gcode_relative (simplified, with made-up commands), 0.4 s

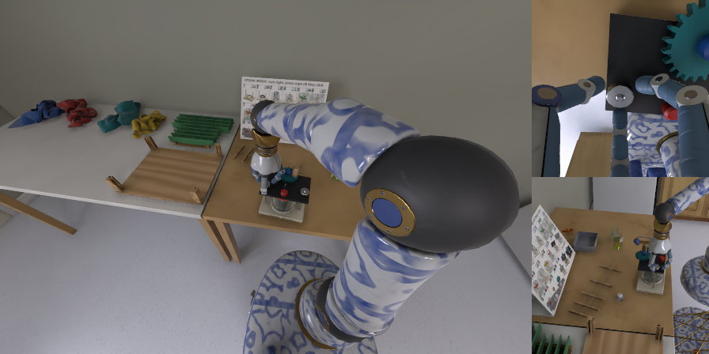R 381 199 145, 0 0 -100, -52 -86 0, 38, tips 0 -27 146, 23 14 146, -23 13 146. Base. Camera 16 160 624, 63 7 -77, 11 -99 0

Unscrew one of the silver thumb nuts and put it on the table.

G91 G1 X0.0 Y0.3 Z0.7 A0.0 B0.0 C-2.6 S33.2
M100 (thumb) 0.0 3.8 0.0
M100 (index) -3.6 -2.6 0.1
M100 (middle) 2.3 -1.7 0.1
